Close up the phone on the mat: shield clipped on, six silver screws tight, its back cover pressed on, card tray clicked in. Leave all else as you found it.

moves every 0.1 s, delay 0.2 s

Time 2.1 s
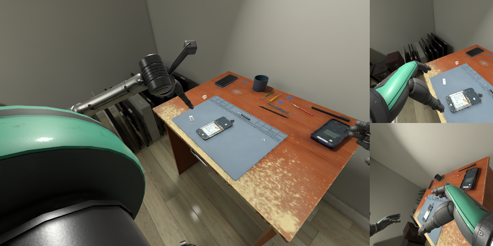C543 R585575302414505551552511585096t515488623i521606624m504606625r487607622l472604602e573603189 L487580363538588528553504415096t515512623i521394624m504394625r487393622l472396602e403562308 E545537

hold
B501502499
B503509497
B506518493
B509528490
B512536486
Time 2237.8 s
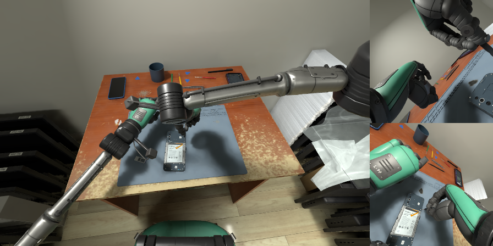C552 R500600320504599488527510596000t513538624i521548622m504554623r491533567l481534562e574532296 L479605348527564572461576448011t517471607i518435608m506457574r490460566l479460560e413592229 E500544

R501501501499520500500
R501501501500519500500
R501501500499519500500e487499502
R501501500499519499500e486493503
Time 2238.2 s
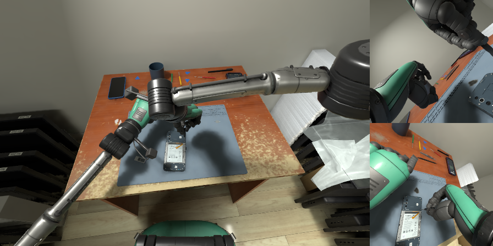C552 R500599321501599487552510585000t513538624i521548622m504554623r491533567l481534562e569533297 L479605348527564572461576448011t517471607i518435608m506457574r490460566l479460560e413592229 E500544

R501501500499519499500
R501501500499519500500
R501501500499520500500e491504500
R501501500499519500500e490498501
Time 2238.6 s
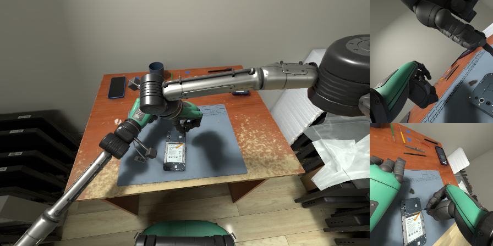C552 R501599321499599487573510568000t513538624i521548622m504554623r491533567l481534562e565532298 L479604348527564572461576448011t517471607i518435608m506457574r490460566l479460560e413592229 E500544

R501501500500516500500e491493501
R501501500500513500500
R501501500500508500500
R500501500499503500500
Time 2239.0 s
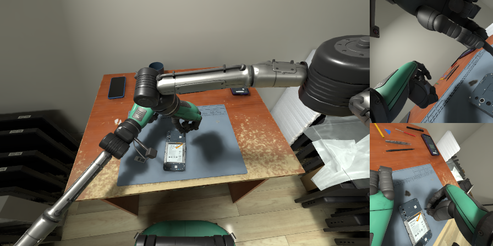C552 R501599321495599488588510546000t513538624i521548622m504554623r491533567l481534562e561531298 L479604348527563573461576448011t517471607i518435608m506457574r490460566l479460560e413592229 E500544

R500501500
hold
hold
R500500500500501500500
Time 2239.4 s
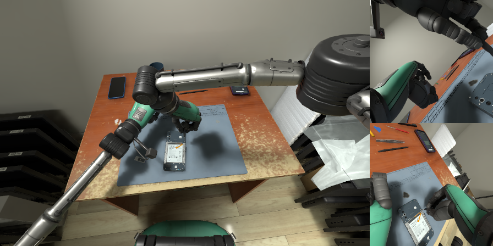C552 R501600321495599488589510544000t513538624i521548622m504554623r491533567l481534562e561532298 L479605348527564572461576448011t517471607i518435608m506457574r490460566l479460560e413592229 E500544

R500498500
R500498500500497500500
R499497500500491500500
R499498499500481500500e506490500
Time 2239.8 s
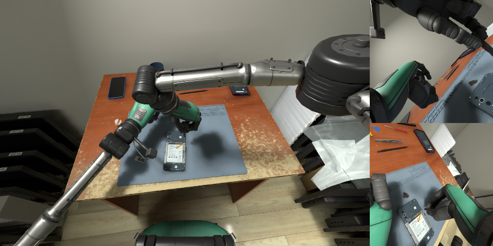C552 R501599321495599488589510544000t513538624i521548622m504554623r491533567l481534562e561531298 L479605348527564572461576448011t517471607i518435608m506457574r490460566l479460560e413592229 E500544

R498498498500470500500
R498499498501458500500
R497499498501449501500e527485496
R497499497501444501500
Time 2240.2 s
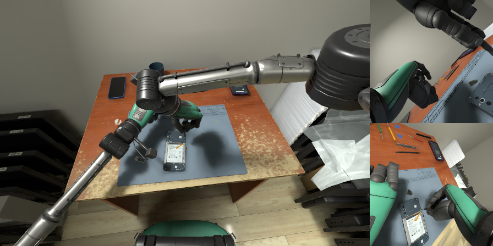C552 R501599321500599487566510574000t513538624i521548622m504554623r491533567l481534562e565527298 L479605348527564572461576448011t517471607i518435608m506457574r490460566l479460560e413592229 E500544

R498499496501443501500e537484491
R499500495501442501500e538487489
R500499495501442501500e540489486
R501500495501443501500e539493484
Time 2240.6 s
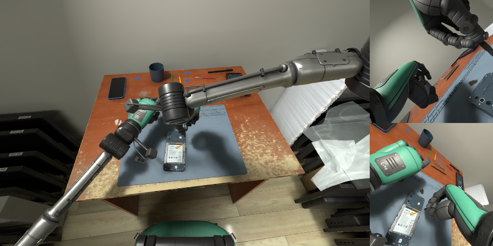C552 R500599320508599491494510599000t513538624i521548622m504554623r491533567l481534562e579522295 L479605348527564572461576448011t517471607i518435608m506457574r490460566l479460560e413592229 E500544

R502499496501444501500e533492484
R502500497501448501500e526491486
R502500497500452501500e515485490
R502499499500457501500
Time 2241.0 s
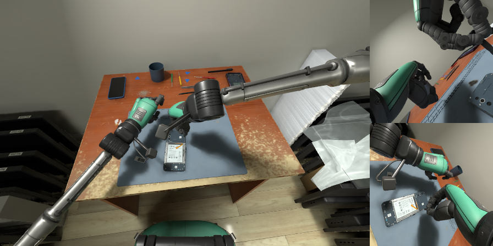C552 R500599317512599500426509567000t513538624i521548622m504554623r491533567l481534562e591518289 L479605348527564572461576448011t517471607i518435608m506457574r490460566l479460560e413592229 E500544

R502499500500460501500
R502499501500463501500
R503499501500462501500e509532499
R504500500500458501500e507548500
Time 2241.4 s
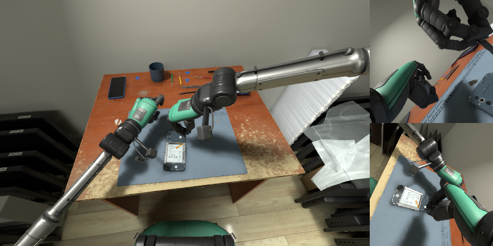C552 R501599317509599506402508516000t513538624i521548622m504554623r491533567l481534562e594516287 L479605348527564572461576448011t517471607i518435608m506457574r490460566l479460560e413592229 E500544

R505501500500453501500e497543503
R504500501501448500500e483527509
R503500501501444500500e472516514
R502500501501443501500
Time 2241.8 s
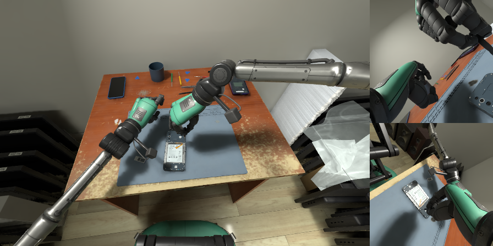C552 R503598318503599511411507456000t513538624i521548622m504554623r491533567l481534562e593531289 L479604348527564572461576448011t517471607i518435608m506457574r490460566l479460560e413592229 E500544

R503500503501443501500e462505516
R502500503501450500500
R501500503501460499500
R501500501501478499500
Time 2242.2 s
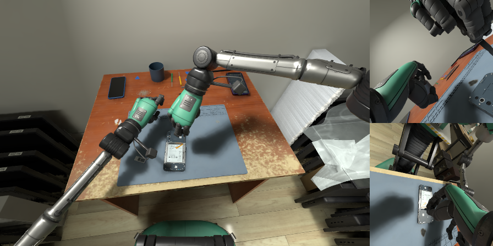C552 R503599318493599510466507406000t513538624i521548622m504554623r491533567l481534562e580534294 L479605348527564572461576448011t517471607i518435608m506457574r490460566l479460560e413592229 E500544

R501501500501494499500
R501501500500504499500
R500501500500506500500
R500501500500505500500
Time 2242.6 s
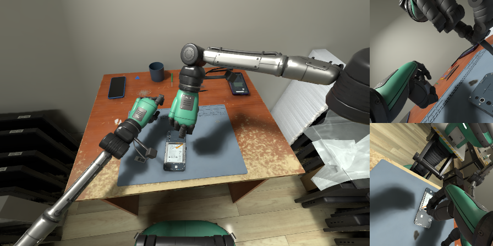C552 R504599319492599509482507402000t513538624i521548622m504554623r491533567l481534562e576534296 L479604348527564572461576448011t517471607i518435608m506457574r490460566l479460560e413592229 E500544

hold
hold
hold
R499499500500502500500
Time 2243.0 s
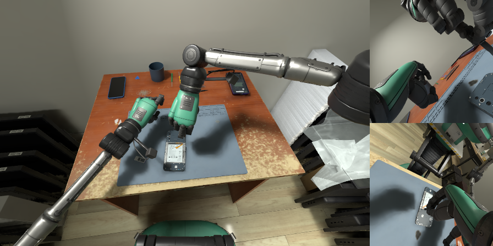C552 R504599319492599509478507403000t513538624i521548622m504554623r491533567l481534562e576535295 L479604348527564572461576448011t517471607i518435608m506457574r490460566l479460560e413592229 E500544

R499499499500503500500
R500499499500503500500
hold
R500500500
hold
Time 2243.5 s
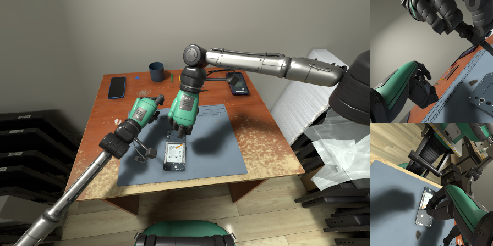C552 R503599319493599509475507404000t513538624i521548622m504554623r491533567l481534562e577535295 L479604348527564572461576448011t517471607i518435608m506457574r490460566l479460560e413592229 E500544

hold
R500500500500502500500
R500500500500503500500e502496500
R500500500500503500500
R500499500
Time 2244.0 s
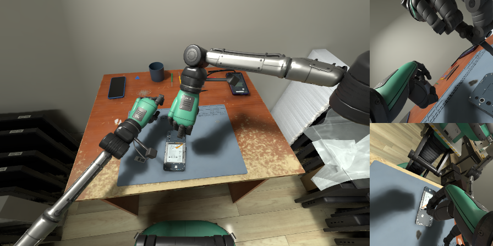C552 R503599319493599509473507404000t513538624i521548622m504554623r491533567l481534562e577534295 L479604348527564572461576448011t517471607i518435608m506457574r490460566l479460560e413592229 E500544

hold
hold
R500500499500502500500
R500500499500503500500
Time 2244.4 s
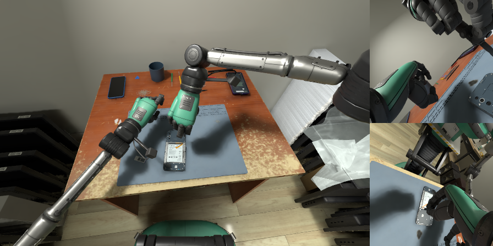C553 R503599319493599510471507405000t513538624i521548622m504554623r491533567l481534562e578534295 L479604348527564572461576448011t517471607i518435608m506457574r490460566l479460560e413592229 E500544

R500500500500503500500
hold
hold
hold
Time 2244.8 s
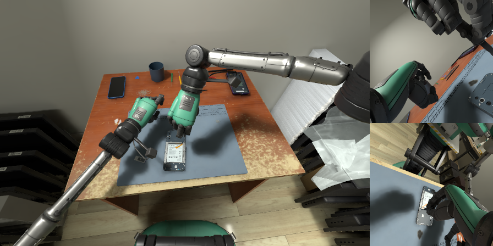C553 R503599319494599510468507406000t513538624i521548622m504554623r491533567l481534562e578534295 L479604348527564572461576448011t517471607i518435608m506457574r490460566l479460560e413592229 E500544

R500499499500502500500
R500499499500504500500
hold
hold
hold
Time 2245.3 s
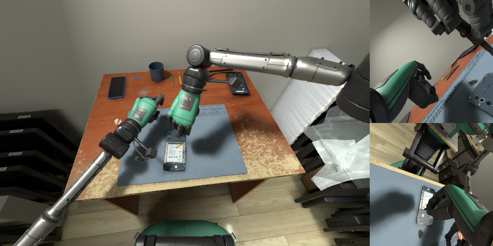C553 R503599318494599510465507407000t513538624i521548622m504554623r491533567l481534562e579534294 L479604348527564572461576448011t517471607i518435608m506457574r490460566l479460560e413592229 E500544

R500500500
R500501500
hold
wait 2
R500501500
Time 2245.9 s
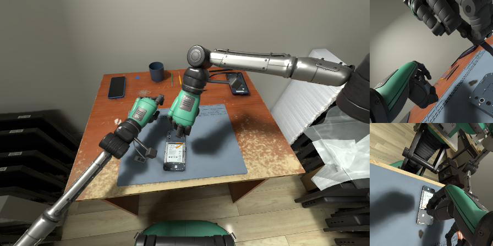C553 R503599318494599510465507407000t513538624i521548622m504554623r491533567l481534562e579534295 L479604348527564572461576448011t517471607i518435608m506457574r490460566l479460560e413592229 E500544

R501501500
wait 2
R500501499500504500500
R500501499500508500500
R500501499500511500500
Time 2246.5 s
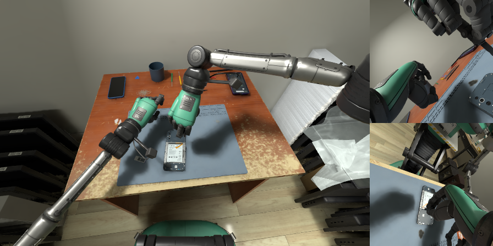C552 R503599318494599510461507408000t513538624i521548622m504554623r491533567l481534562e580534294 L479604348527564572461576448011t517471607i518435608m506457574r490460566l479460560e413592229 E500544

R500501500500514500500
R499500499499515500500
R499500499499516500500
R499500499500516500500e510496496
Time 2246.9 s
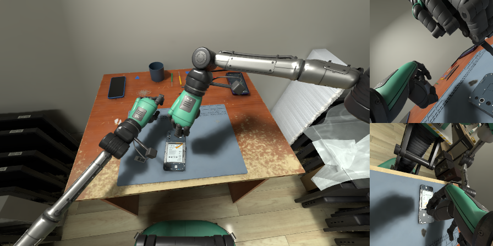C552 R503599318496599511447507415000t513538624i521548622m504554623r491533567l481534562e584534293 L479604348527564572461576448011t517471607i518435608m506457574r490460566l479460560e413592229 E500544

R500501500500515500500
R500500500500513500500
R500501499499510500500
R499500500500506500500
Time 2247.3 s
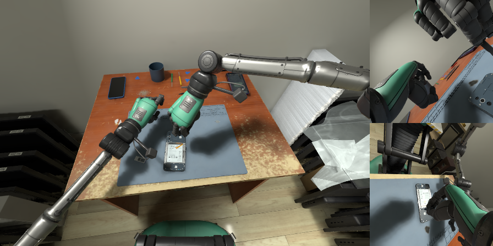C552 R503600318498599511431507428000t513538624i521548622m504554623r491533567l481534562e587534291 L479605348527564572461576448011t517471607i518435608m506457574r490460566l479460560e413592229 E500544

hold
hold
hold
R500501499500505500500
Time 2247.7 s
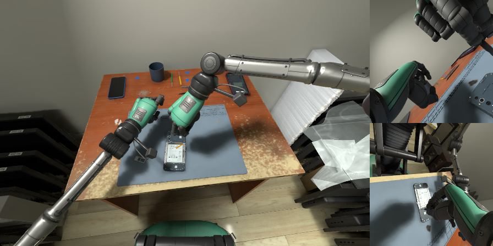C552 R503600318499599511428507431000t513538624i521548622m504554623r491533567l481534562e588534291 L479605348527564572461576448011t517471607i518435608m506457574r490460566l479460560e413592229 E500544

R500501499500510500500
R500501499500515500500
R499500500499517500500
R499500500499519500500e509493496
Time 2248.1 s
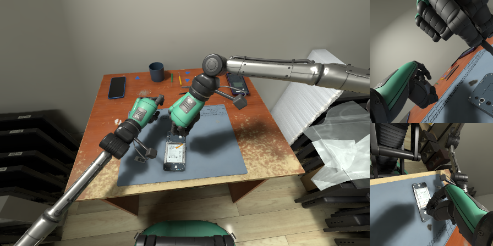C552 R503600318500599511420507440000t513538624i521548622m504554623r491533567l481534562e591533290 L479605348527564572461576448011t517471607i518435608m506457574r490460566l479460560e413592229 E500544

R498501500500519499500
R498501499500519499500
R499501499500519500500
R499501500500520500500
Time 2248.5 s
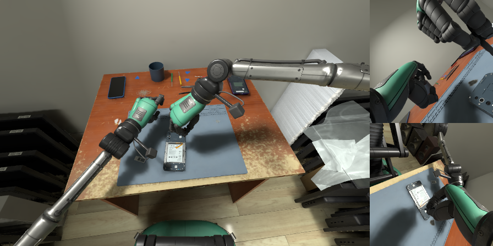C552 R502599317504599510406507466000t513538624i521548622m504554623r491533567l481534562e594530288 L479604348527564572461576448011t517471607i518435608m506457574r490460566l479460560e413592229 E500544

R499501500500520500500
R498500500500519500500e503489498
R498501500500519500500
R499501500500516500500
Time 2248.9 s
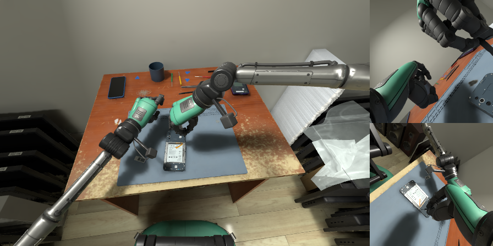C552 R502599317506599509401507490000t513538624i521548622m504554623r491533567l481534562e596527287 L479604348527564572461576448011t517471607i518435608m506457574r490460566l479460560e413592229 E500544

R499501500500513500500
hold
R500501500500503500500
hold
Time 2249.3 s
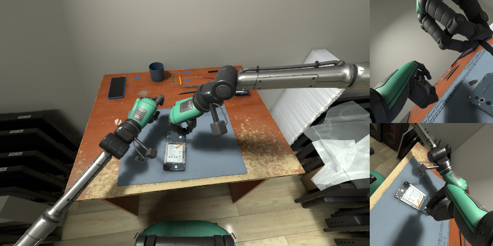C552 R501600317508599507401507508000t513538624i521548622m504554623r491533567l481534562e597525287 L479605348527564572461576448011t517471607i518435608m506457574r490460566l479460560e413592229 E500544

hold
R500501500500504499500
R499501500500509499500
R499501501499514500500
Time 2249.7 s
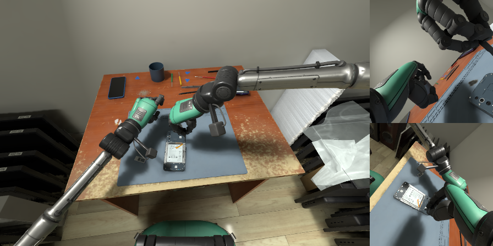C552 R501600317508599507401507510000t513538624i521548622m504554623r491533567l481534562e597525287 L479605348527564572461576448011t517471607i518435608m506457574r490460566l479460560e413592229 E500544

R499501501499517500500e498494501
R499501501500519500500
R499501500500519499500
R499501500500519499500
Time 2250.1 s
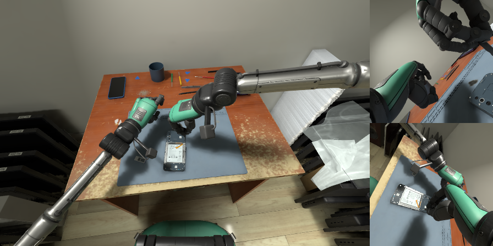C552 R501600317509599504406507532000t513538624i521548622m504554623r491533567l481534562e596522287 L479605348527564572461576448011t517471607i518435608m506457574r490460566l479460560e413592229 E500544

R499501501500520499500
R499501501500520500500
R499501501500520500500
R499501501500519500500
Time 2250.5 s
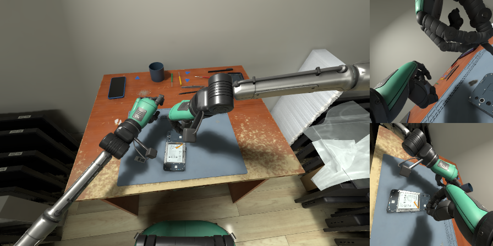C552 R500600318511599501420508559000t513538624i521548622m504554623r491533567l481534562e595523288 L479605348527564572461576448011t517471607i518435608m506457574r490460566l479460560e413592229 E500544

R499501501500519500500e491502505
R499501501500516499500
R500501501500513499500
R500501501499508499500
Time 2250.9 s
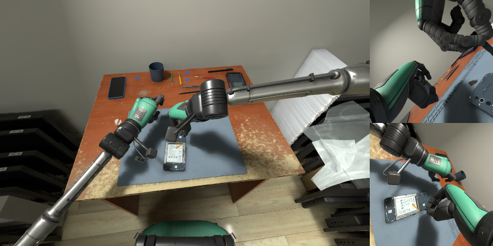C552 R500600318511599498436508576000t513538624i521548622m504554623r491533567l481534562e592524289 L479605348527564572461576448011t517471607i518435608m506457574r490460566l479460560e413592229 E500544

hold
hold
hold
R501501500500504500500
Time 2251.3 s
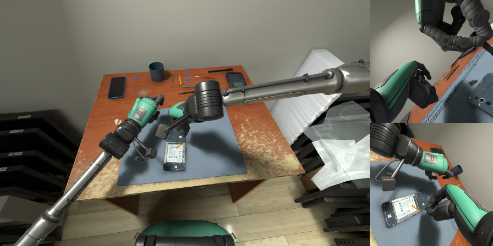C552 R500599318511599497440509579000t513538624i521548622m504554623r491533567l481534562e591525290 L479604348527564572461576448011t517471607i518435608m506457574r490460566l479460560e413592229 E500544

R501501501500509500500
R500501501500514500500
R500501502500518499500
R500501502500519499500
R500501502500519499500
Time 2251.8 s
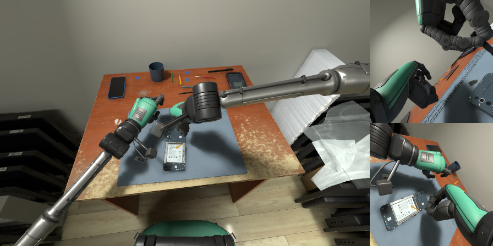C552 R500599318510599496454509589000t513538624i521548622m504554623r491533567l481534562e589526291 L479604348527564572461576448011t517471607i518435608m506457574r490460566l479460560e413592229 E500544

R500501501499519500500e485502506
R500501501499520500500
R500501501499520499500
R501501501500520499500
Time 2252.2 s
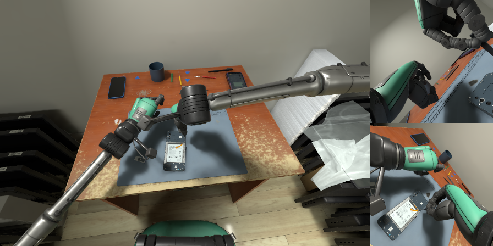C552 R500599319509599493476509597000t513538624i521548622m504554623r491533567l481534562e584527293 L479604348527564572461576448011t517471607i518435608m506457574r490460566l479460560e413592229 E500544

R501501501500519499500
R501501501500519499500
R500501501499517499500
R500501500499513500500e489501503
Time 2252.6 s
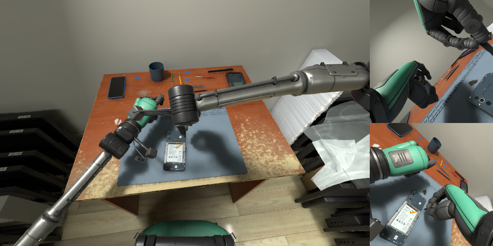C552 R500599319507599491503509600000t513538624i521548622m504554623r491533567l481534562e579529295 L479604348527564572461576448011t517471607i518435608m506457574r490460566l479460560e413592229 E500544

R500501500499507500500
R501501500500503499500
hold
hold
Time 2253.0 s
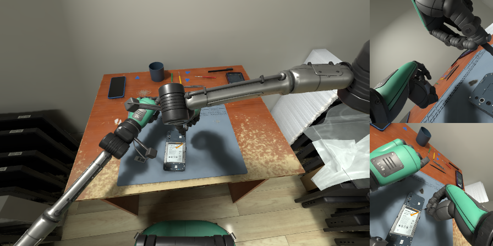C552 R500599320505599489518510598000t513538624i521548622m504554623r491533567l481534562e576529296 L479604348527564572461576448011t517471607i518435608m506457574r490460566l479460560e413592229 E500544

R500501500
R500501500499502500500
R500501500499506500500
R500501500499511500500
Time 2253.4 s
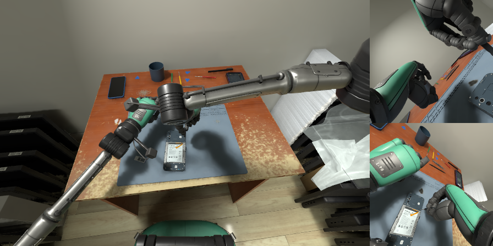C552 R500599320506599489520509598000t513538624i521548622m504554623r491533567l481534562e576529296 L479604348527564572461576448011t517471607i518435608m506457574r490460566l479460560e413592229 E500544

R500501501500515500500
R501501501500517499500
R501501501499518499500
R501501500499519499500
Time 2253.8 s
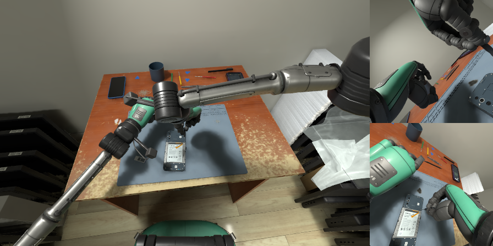C552 R500599320503599489538509592000t513538624i521548622m504554623r491533567l481534562e572531297 L479604348527564572461576448011t517471607i518435608m506457574r490460566l479460560e413592229 E500544

R501501500499519500500
R501501500499518500500e487501502
R501501500499518500500e487494502
R501501501499519499500e487493502
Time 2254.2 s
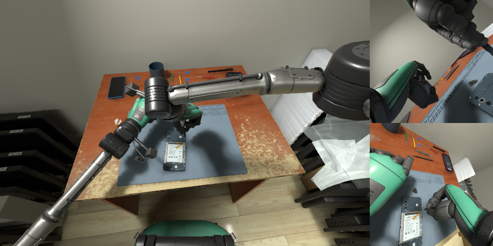C552 R500599321500599487560510580000t513538624i521548622m504554623r491533567l481534562e568533297 L479604348527564572461576448011t517471607i518435608m506457574r490460566l479460560e413592229 E500544

R501501500499519499500
R501501500499519499500
R501501500499518500500e491503501
R501501500499517500500e491496501
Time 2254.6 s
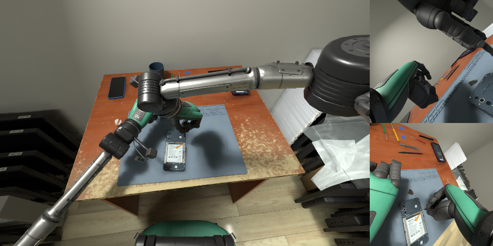C552 R501600321498599487578510562000t513538624i521548622m504554623r491533567l481534562e564532298 L479605348527564572461576448011t517471607i518435608m506457574r490460566l479460560e413592229 E500544

R501501500500514500500
R501501500500510500500e495497500
hold
R500501499
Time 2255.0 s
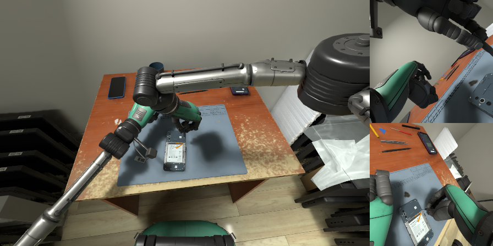C552 R501600321495599488589510545000t513538624i521548622m504554623r491533567l481534562e561531298 L479604348527564572461576448011t517471607i518435608m506457574r490460566l479460560e413592229 E500544

hold
hold
R500500499499501500500
R500499500
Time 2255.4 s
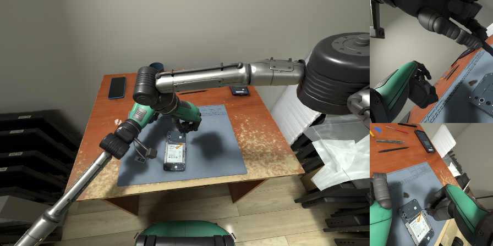C552 R501600321495599488589510544000t513538624i521548622m504554623r491533567l481534562e561531298 L479605348527564572461576448011t517471607i518435608m506457574r490460566l479460560e413592229 E500544

R500498500499497500500
R499497500500491500500
R499498499500481500500
R498499498500470500500
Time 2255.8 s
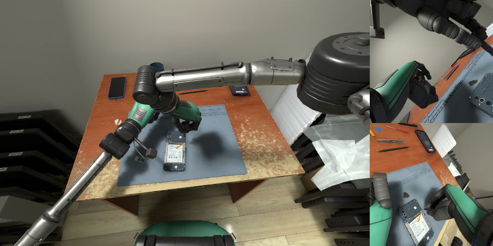C552 R501599321495599487587510547000t513538624i521548622m504554623r491533567l481534562e561531298 L479605348527564572461576448011t517471607i518435608m506457574r490460566l479460560e413592229 E500544

R498499498501458500500e517485499
R497499498501449500500
R498499496501444501500
R498499496501443501500e536485491
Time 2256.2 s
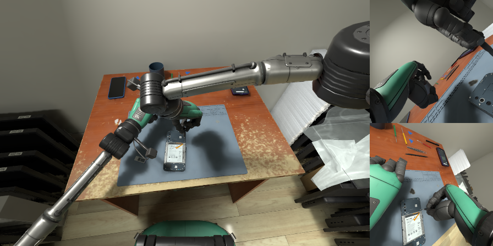C552 R500599321502599487551510586000t513538624i521548622m504554623r491533567l481534562e568526298 L479605348527564572461576448011t517471607i518435608m506457574r490460566l479460560e413593229 E500544

R499499495501443501500e539486488
R499499495501443501500e538488486
R501500495501443501500e539492484
R502500496501443501500e533492484
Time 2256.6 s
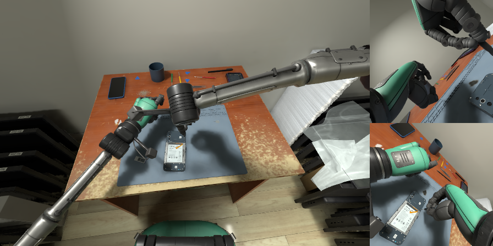C552 R500599318511599494465509593000t513538624i521548622m504554623r491533567l481534562e582520293 L479605348527564572461576448011t517471607i518435608m506457574r490460566l479460560e413592229 E500544

R503499497500448501500e526491486
R502499497500453501500e515485490
R502500499500457501500
R502499500500460501500
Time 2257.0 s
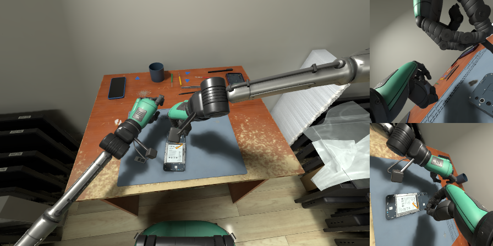C552 R501599317511599503413509548000t513538624i521548622m504554623r491533567l481534562e592516288 L479605348527564572461576448011t517471607i518435608m506457574r490460566l479460560e413592229 E500544

R502499501500462501500
R502499501500461501500e509532499
R504500501500458501500e507548500
R505501500500454501500
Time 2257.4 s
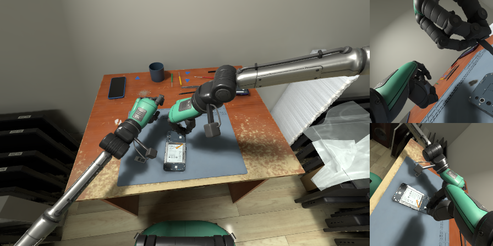C552 R501599317508599508400508503000t513538624i521548622m504554623r491533567l481534562e595519287 L479605348527564572461576448011t517471607i518435608m506457574r490460566l479460560e413592229 E500544

R505501501501449501500
R503499501501444501500
R503500501501442500500e465510516
R502500502501443500500
